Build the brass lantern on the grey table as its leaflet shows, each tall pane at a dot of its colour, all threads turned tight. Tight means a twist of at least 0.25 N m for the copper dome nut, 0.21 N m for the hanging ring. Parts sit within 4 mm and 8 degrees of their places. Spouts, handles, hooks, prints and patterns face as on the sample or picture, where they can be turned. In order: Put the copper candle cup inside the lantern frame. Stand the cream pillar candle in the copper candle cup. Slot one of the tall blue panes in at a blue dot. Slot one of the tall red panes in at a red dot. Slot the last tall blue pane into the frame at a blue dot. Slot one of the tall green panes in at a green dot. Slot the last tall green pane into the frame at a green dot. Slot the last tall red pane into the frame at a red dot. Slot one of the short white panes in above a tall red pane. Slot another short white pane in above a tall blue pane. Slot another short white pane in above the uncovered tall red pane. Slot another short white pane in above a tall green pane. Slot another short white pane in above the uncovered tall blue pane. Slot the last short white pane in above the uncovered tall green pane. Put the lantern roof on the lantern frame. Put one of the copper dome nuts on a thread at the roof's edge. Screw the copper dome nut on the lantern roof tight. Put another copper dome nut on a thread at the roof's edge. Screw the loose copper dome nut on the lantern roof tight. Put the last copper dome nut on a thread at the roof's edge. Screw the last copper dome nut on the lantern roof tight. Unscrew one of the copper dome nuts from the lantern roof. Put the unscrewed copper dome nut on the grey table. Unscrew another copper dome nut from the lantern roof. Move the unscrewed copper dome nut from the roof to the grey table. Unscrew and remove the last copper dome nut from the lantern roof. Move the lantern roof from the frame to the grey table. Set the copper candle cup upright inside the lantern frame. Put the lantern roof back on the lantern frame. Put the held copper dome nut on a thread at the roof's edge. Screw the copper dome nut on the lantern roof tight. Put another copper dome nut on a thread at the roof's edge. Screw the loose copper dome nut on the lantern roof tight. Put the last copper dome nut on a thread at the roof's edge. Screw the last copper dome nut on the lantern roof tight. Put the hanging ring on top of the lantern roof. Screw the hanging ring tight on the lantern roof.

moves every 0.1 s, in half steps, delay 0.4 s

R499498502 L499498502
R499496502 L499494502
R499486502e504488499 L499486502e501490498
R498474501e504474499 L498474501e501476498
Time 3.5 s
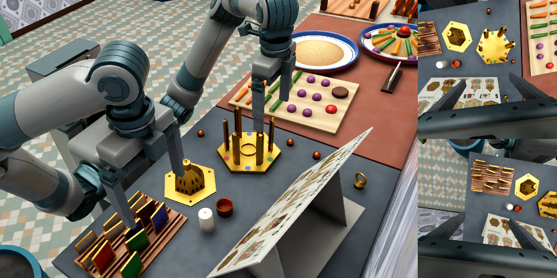C542 R465627355500600500556500583128e389597363 L528640429500600500556500583128e505599507

R498458501e504458499 L498458501e501460498
R499444502e506450498 L498444501e501452496
R499432502e511446501 L499432502e500446494
R499434502e508446500 L499434502e502446493
R499438502e506446500 L499440502e503446495
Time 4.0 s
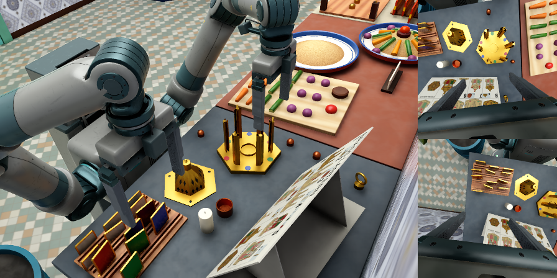C542 R465625355500600500556500583128e389593363 L528638429500600500556500583128e505596506

R499444502e504446499 L499444502e503448497
R499444502e504446499 L499444502e501446498
R499444502e504446499 L499444502e501446498
R499442502e504446499 L499444502e501446498
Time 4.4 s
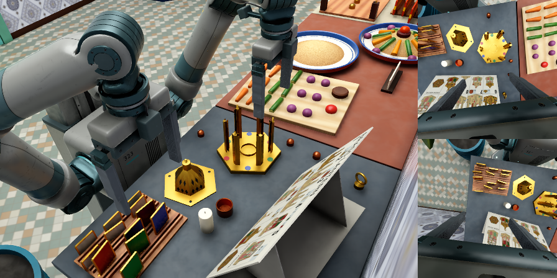C542 R465616355500600500556500583128e390587363 L528628429500600500556500583128e505589506

R498444501e504446499 L498444501e503446497
R498444501e504446499 L498444501e503446497
R498446501e504446499 L498444501e503446497
R499444502e504446499 L499444502e501446498
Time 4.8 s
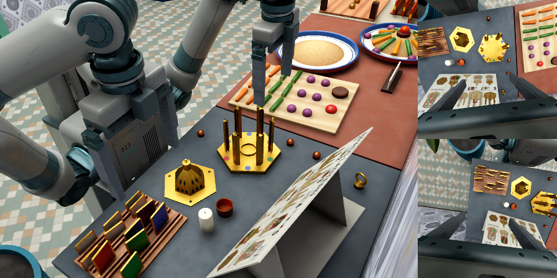C542 R465605355500600500556500583128e390575363 L528618429500600500556500583128e505578506

R499446502e504446499 L499446502e501446498
R499444502e504446499 L499444502e501446498
R499444502e504446499 L499444502e503448497
R499450502e501448498 L499450502e504448499
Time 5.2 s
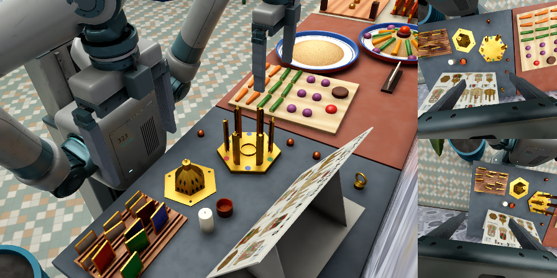C542 R465597355500600500556500583128e390568363 L528610429500600500556500583128e505571506

R499460502e498452494 L499462502e505452503
R499476502e498468494 L499476502e505468503
hold
hold
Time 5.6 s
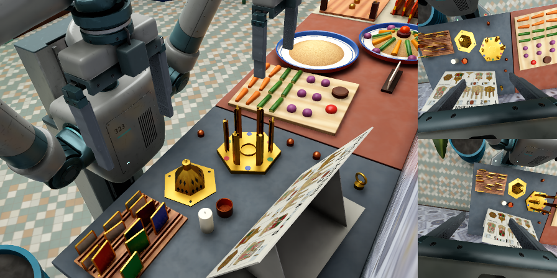C542 R465587355500600500556500583128e390557363 L528600429500600500556500583128e505559506

hold
hold
hold
B499501500
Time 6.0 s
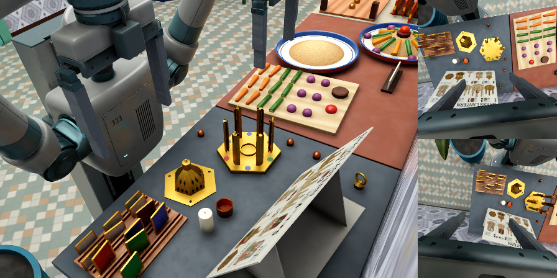C542 R465584355500600500556500583128e389553362 L528596429500600500556500583128e505555507

B494505498
B485513495
B474523491
B465531488
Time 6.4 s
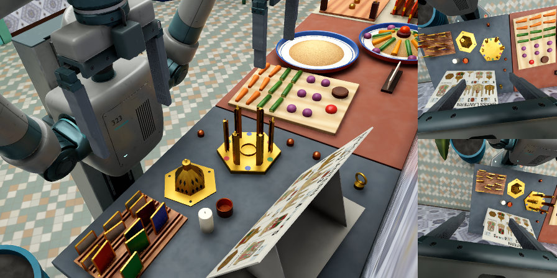C542 R466584355500600500556500583128e389553362 L528596429500600500556500583128e505555507

B458537486
B454541485
B451544484
B450544483
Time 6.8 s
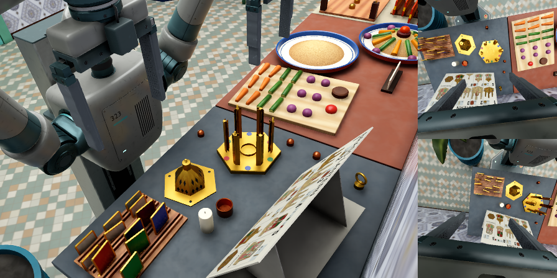C542 R460584365500600501558500582128e383553375 L524596438500600501558500582128e503555517

B451543483
L499498502 B454540484
B460536486
B467529489
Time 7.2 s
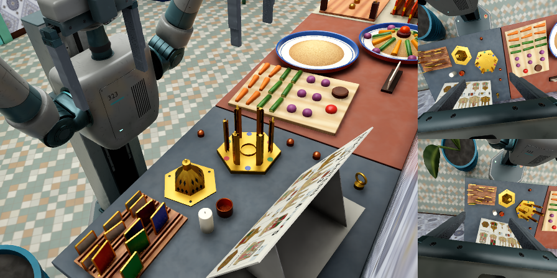C542 R448584389500600500561500579128e373553402 L516596459500600500561500579128e498555538

B475522492
B485513495
hold
hold
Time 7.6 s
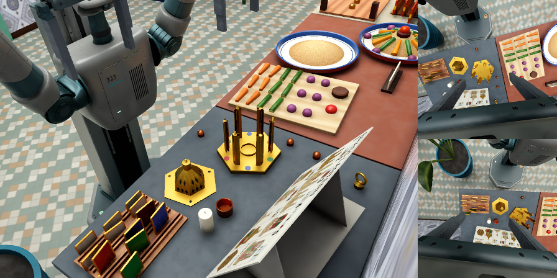C542 R439583411500600500564500577128e365553425 L510596477500600500564500576128e496555556

hold
hold
hold
hold
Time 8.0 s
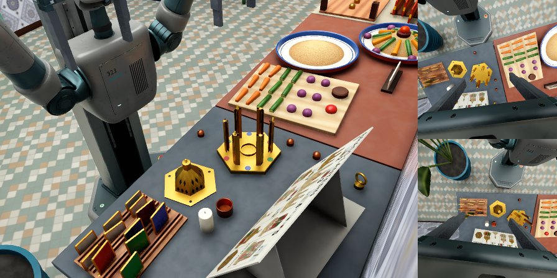C542 R438583415500600500565500576128e363553430 L509596481500600500565500576128e495555560

hold
hold
hold
hold
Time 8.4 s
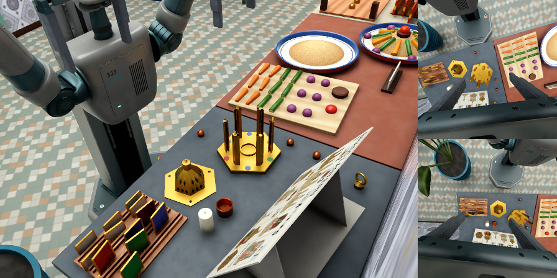C542 R437583414500600500565500576128e363553430 L508596480500600500565500576128e495555560

hold
R506512500500504500460e508508483 L506506515500490500500e517508510
R520532496500510500460e514518467 L516516527500480500500e529514523
R539562491500520500460e522532444 L528530542500466500500e541520541
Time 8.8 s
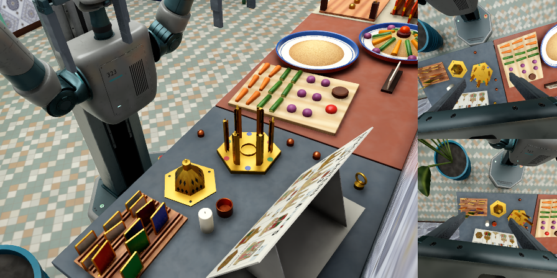C542 R438583414500600500565500576128e363553430 L509596480500600500565500576128e495555560

R554582487500528500475e531544427 L535538550500458500500e546526552
R565600486500534500500e541554418 L537540558500454500500e547530557
R568606483500536500500e543548432 L538540560500452500500e552534558
R570610484499538498500e546540450 L538540562500452500500e542532559
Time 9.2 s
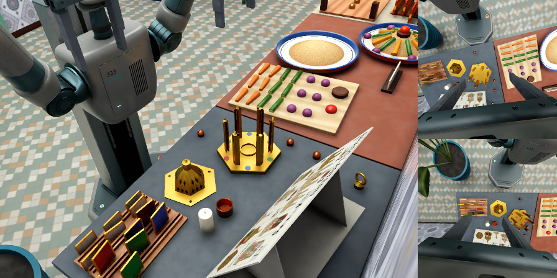C542 R440588413500600500569500573076e364555426 L511599483500600500558500582128e498557563

R570610482499538498500e549540453 L538540562500452500500e541534557
R570612484499538498500e555540458 L538540562500452500500e539536558
R570612482499538498500e557536465 L538540560500452500500e536534554
R572612482499538498500e561534472 L539542558500452500500e540540553
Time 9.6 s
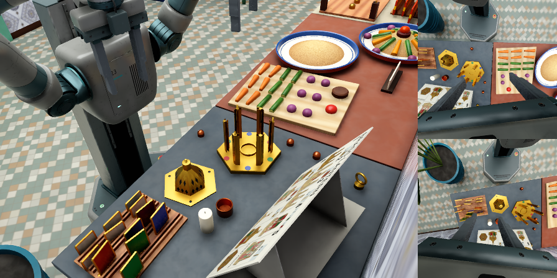C542 R450603411499600500580501560063e369561417 L516605491500600500537500593128e504560571

R570612482500538500500e565544465 L538542560500452500500e536540552
R570610482500538500500e567548465 L537542558500452500500e536542552
R570612482499538498500e569548470 L537542556500452500500e534546548
R569612480499538498500e569552472 L534542553500452500500e530542546
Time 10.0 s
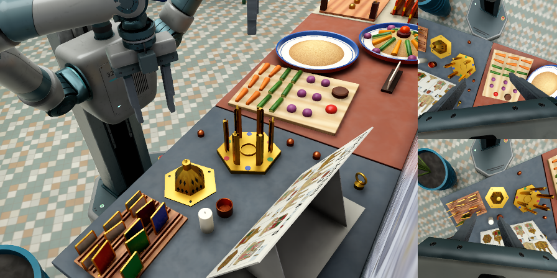C542 R462622408499600500591501541063e377567410 L523612501500600500510500599128e510566581

R569612480499538498500e570560470 L531542550500452500500e523536543
R569610480499538498500e574560475 L527542544500452500500e521536538
R567612481499538498500e574556483 L523546539502454499500e526540534
R564614482499538498500e572562482 L523558537502466499500
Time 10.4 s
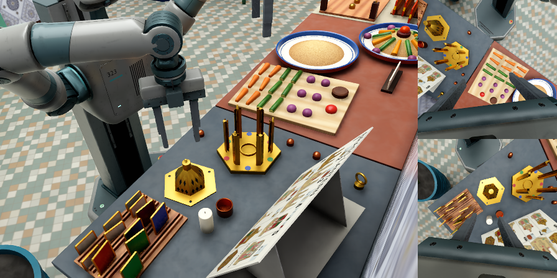C542 R474640405499600500598501520063e388574405 L530619510500600500482500598128e516572591

R558616484499538498500e568572477 L523572537502478499500
R549618488499530498500 L516572529
R537616490499518498500 L509562518
R523598493499508498500 L500538508
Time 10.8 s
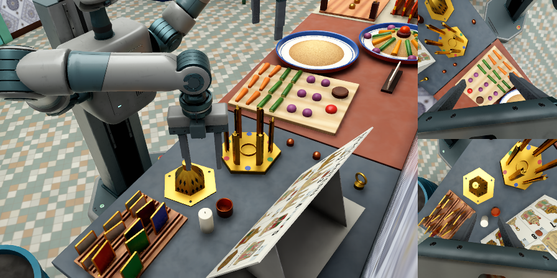C542 R486659401499600500600501498063e399583401 L534627517500600500457500590128e520579598

R511572495 L497518503
R504540499 L496504501
hold
R498504501
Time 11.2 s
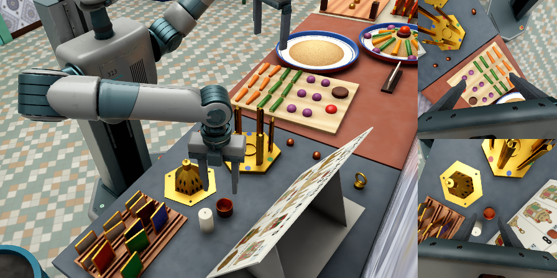C542 R494681399499600500598501482063e411596397 L538639522500600500451500587128e524587604

hold
hold
hold
hold
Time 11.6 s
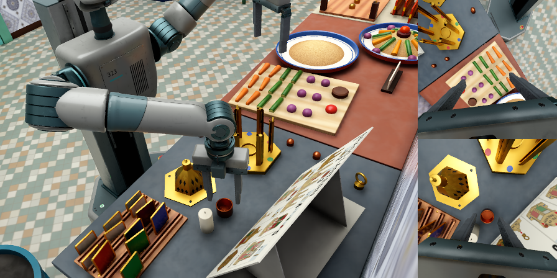C542 R495686399500600500598500481063e412599396 L538640522500600500451500587128e524587605

hold
R496496501 L494496500
hold
hold
R496496499 L496496501
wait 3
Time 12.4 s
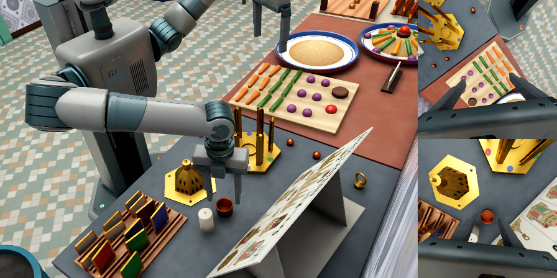C542 R495686399500600500598500482063e412599396 L537640522500600500451500587128e524587605

R498518499
R499536496e512518497
R497554497
R498554499e513534488
R498538501e506536484
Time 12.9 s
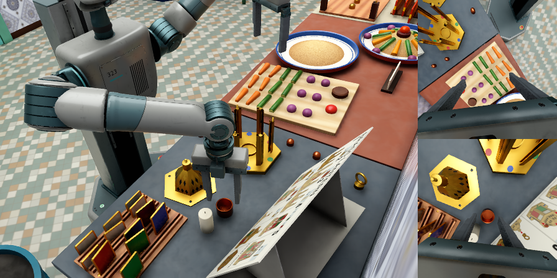C542 R495686399500600500598500482063e411599396 L537639522500600500451500587128e524587605

R498518499e504532484
Re501522489
hold
hold
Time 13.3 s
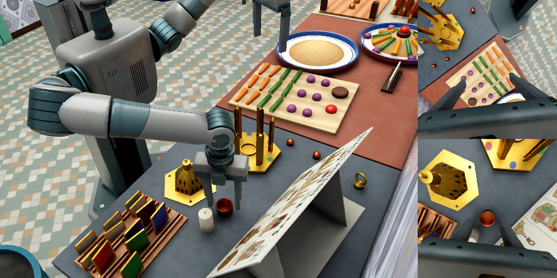C542 R495694398500600500598500482063e413603394 L537639522500600500451500587128e524587605

R498500501500500500460
R498500501500500500460
R498500501500500500460
R498500501500500500490
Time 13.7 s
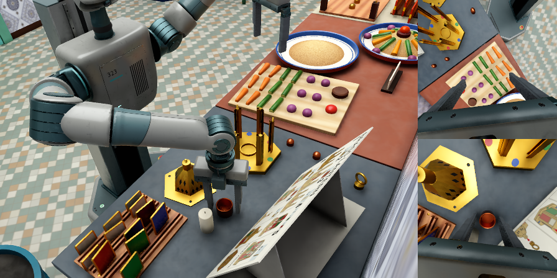C542 R495695398500600500598500482063e412606393 L537639522500600500451500587128e524587605

R498500501500500500490
R498500501500500500490
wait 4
R498480501
R498458501
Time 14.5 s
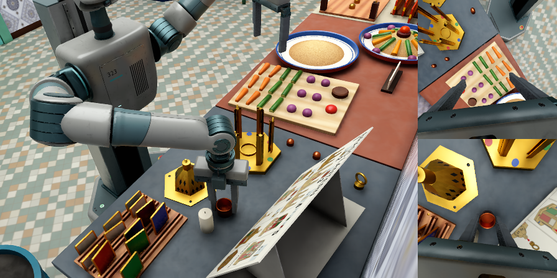C542 R495696398500600500598500481044e412606393 L537639522500600500451500587128e524587605

R499420504
R501390510
R506372521e500446531
R510370537500502500500e509442541
R518378555500510500500e519440551
R525390574500522500500
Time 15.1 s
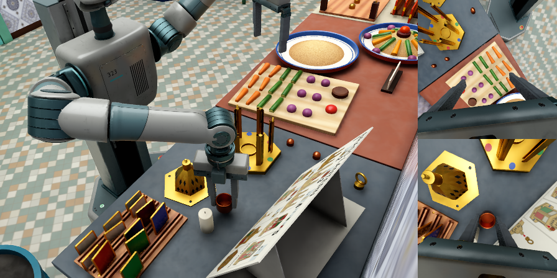C542 R495688399500600500598500482044e412604394 L537640522500600501451500587128e524587605

R532410593500532500500
R537432608500536500500
R540452620500536500500e554462572
R544466625500536500500e555466578
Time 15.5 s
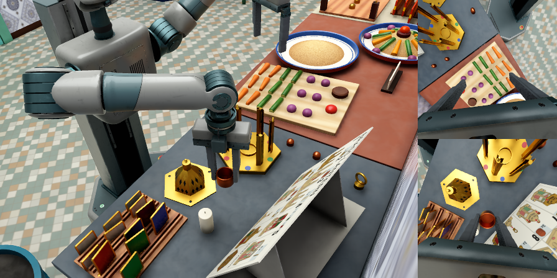C542 R497668405500600500598500479044e412594399 L537639522500600500451500587128e524587605

R545472629502536499500e558470581
R545478629502536499500e556476582
R541484623502536499500
R538492612499534498500
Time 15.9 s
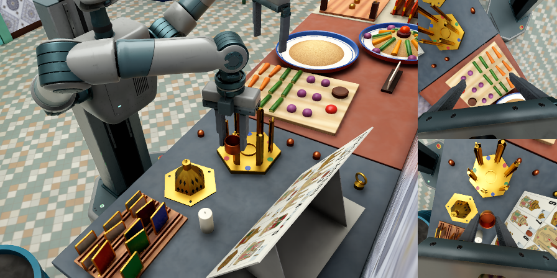C542 R504657422500600500592500460044e418586410 L537639522500600501451500587128e524587605

R529506587499524498500
R519516561
R509516531
R501510512502502499500
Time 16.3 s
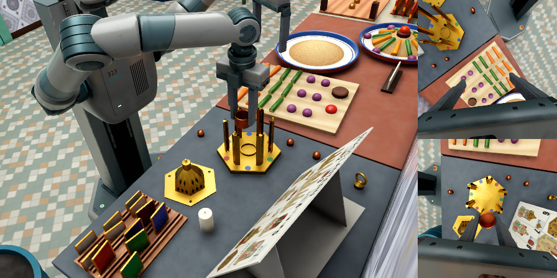C542 R512653445499600500580500440044e429580427 L537640522500600500451500587128e524587605

hold
hold
hold
R496514501
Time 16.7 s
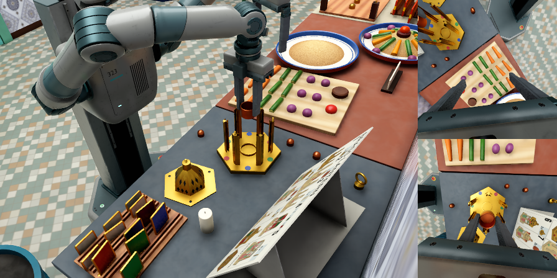C542 R515655453500600500576500435044e433580431 L537640522500600500451500587128e524587604

R496536499
R496570499e514522490
R498596499 L498498499
R498618501
R498624501
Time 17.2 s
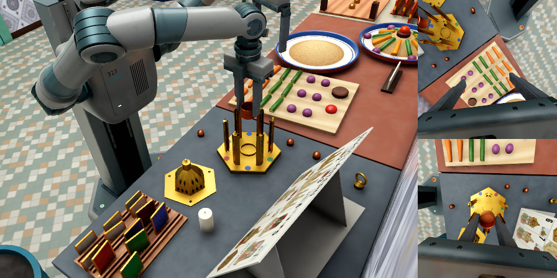C542 R515656453500600500576500435044e433580431 L537639522500600500451500587128e524587605

R498610499
R496588499e522536490
R496560501
R496540501
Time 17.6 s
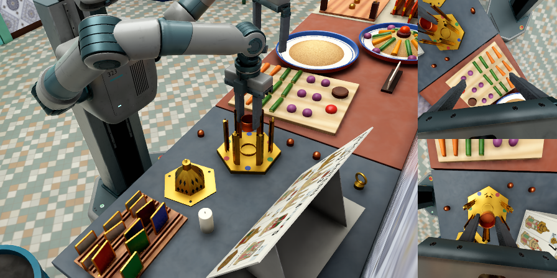C542 R515670453499600500576500435044e435585429 L537639522500600500451500587128e524587604

R498528501
R498520499
R498512499
hold
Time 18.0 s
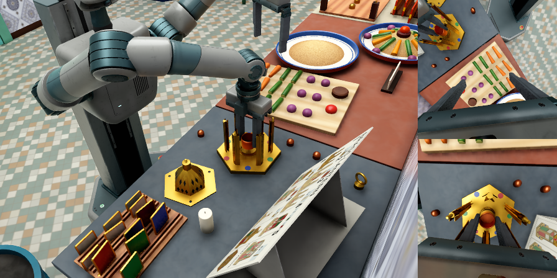C542 R515687453500600500576500435044e439591427 L537640522500600500451500587128e524587604

hold
R498500501500500500515
hold
hold
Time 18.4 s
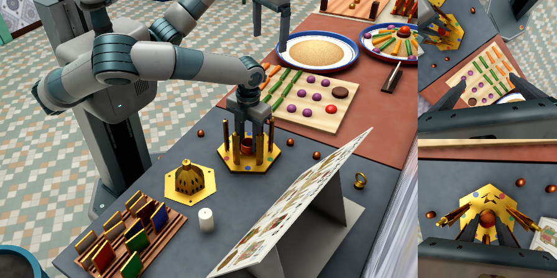C542 R515691453500600500576500435044e440593426 L537640522500600500451500587128e524587604

hold
R496494499
R496476499
R496452499
